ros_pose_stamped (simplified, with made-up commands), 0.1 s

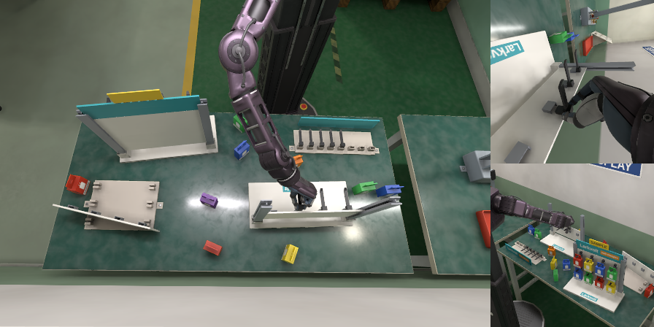R 588 -278 178, 62 -18 -77, 27 96 -1, 4, tips 13 27 104, 13 49 106, 6 38 53, -9 35 47, -18 35 43. Base. Camera 659 -509 920, -32 14 -94, 30 95 4
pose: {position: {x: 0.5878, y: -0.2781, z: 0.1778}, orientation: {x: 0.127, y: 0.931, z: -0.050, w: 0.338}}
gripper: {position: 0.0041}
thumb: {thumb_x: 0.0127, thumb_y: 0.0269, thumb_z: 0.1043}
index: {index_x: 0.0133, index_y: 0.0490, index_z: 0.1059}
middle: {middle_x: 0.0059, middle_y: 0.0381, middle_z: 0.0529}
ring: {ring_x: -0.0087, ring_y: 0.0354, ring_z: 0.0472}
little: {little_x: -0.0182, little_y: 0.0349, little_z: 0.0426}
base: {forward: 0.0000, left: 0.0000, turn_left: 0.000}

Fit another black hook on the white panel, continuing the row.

pose: {position: {x: 0.5884, y: -0.2774, z: 0.1778}, orientation: {x: 0.126, y: 0.931, z: -0.046, w: 0.340}}
gripper: {position: 0.0000}
thumb: {thumb_x: 0.0153, thumb_y: 0.0502, thumb_z: 0.0945}
index: {index_x: 0.0180, index_y: 0.0246, index_z: 0.0940}
middle: {middle_x: 0.0058, middle_y: 0.0381, middle_z: 0.0529}
ring: {ring_x: -0.0089, ring_y: 0.0355, ring_z: 0.0471}
little: {little_x: -0.0177, little_y: 0.0345, little_z: 0.0428}
base: {forward: 0.0000, left: -0.0001, turn_left: 0.000}
